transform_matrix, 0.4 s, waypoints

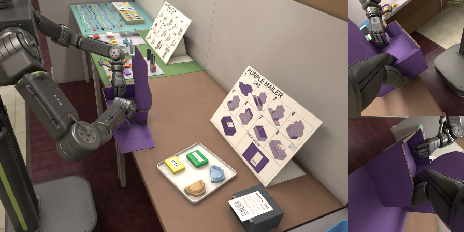R 439 -103 19, 40 2 -91, 10 99 7, 0, tips 13 34 103, 17 44 105, 3 42 104, -10 42 102, -24 41 92. L 410 129 21, -17 5 -98, 3 100 4, 6, tips 14 -39 103, 18 -57 105, 4 -59 104, -11 -58 102, -23 -59 91. Base. Camera 164 -1087 807, 35 73 -59, 92 -39 6
right matrix: -0.909 0.102 0.403 0.439 0.121 0.992 0.022 -0.103 -0.398 0.069 -0.915 0.019; gripper: 0.000; thumb: 0.013 0.034 0.103; index: 0.017 0.044 0.105; middle: 0.003 0.042 0.104; ring: -0.010 0.042 0.102; little: -0.024 0.041 0.092
left matrix: -0.986 0.026 -0.167 0.410 0.019 0.999 0.048 0.129 0.168 0.044 -0.985 0.021; gripper: 0.006; thumb: 0.014 -0.039 0.103; index: 0.018 -0.057 0.105; middle: 0.004 -0.059 0.104; ring: -0.011 -0.058 0.102; little: -0.023 -0.059 0.091
base: 0.000 0.000 0.000

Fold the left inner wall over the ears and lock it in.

right matrix: -0.910 0.112 0.400 0.439 0.129 0.991 0.016 -0.104 -0.395 0.066 -0.916 0.017; thumb: 0.018 0.067 0.083; index: 0.016 0.023 0.092; middle: 0.004 0.031 0.098; ring: -0.009 0.039 0.100; little: -0.022 0.040 0.091
left matrix: -0.979 0.025 -0.202 0.408 0.014 0.998 0.056 0.129 0.203 0.052 -0.978 0.011; gripper: 0.000; thumb: 0.013 -0.044 0.101; index: 0.018 -0.058 0.105; middle: 0.004 -0.061 0.105; ring: -0.011 -0.056 0.102
